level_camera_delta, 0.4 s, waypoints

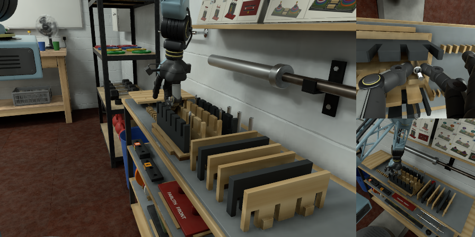R -26 271 938, -7 98 18, -36 -19 91, 11, tips 0 -16 174, 30 94 177, 0 18 178, -30 95 176. Camera 389, 0 33 94, 100 -1 0

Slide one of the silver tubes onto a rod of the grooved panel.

R499500501500500500506t500495500i500500500m500503499r500500500
